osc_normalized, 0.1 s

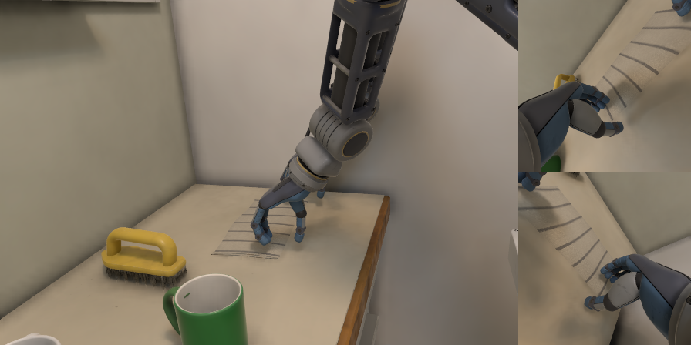R 659 -395 35, 0 0 -100, 99 11 0, 50, tips 12 9 105, 17 71 106, 4 72 106, -10 70 102. L 644 -204 33, 0 0 -100, -99 -10 0, 40, tips 13 -13 105, 17 -66 105, 3 -65 106, -10 -66 102. Camera 403 418 374, 38 -87 -32, -92 -37 -9

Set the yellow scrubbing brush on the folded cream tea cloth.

[0.039, 0.067, 0.101, 0.000, 0.000, 0.077, -0.22, 0.000, 0.000, 0.000, 0.001, -0.007, -0.001, 0.000, -0.008, 0.000, 0.000, 0.000, 0.000, 0.031, 0.050, 0.113, 0.000, 0.000, 0.016, 0.02, 0.000, 0.000, 0.000, 0.000, 0.000, 0.000, 0.000, 0.000, 0.000, 0.000, 0.000, 0.000]
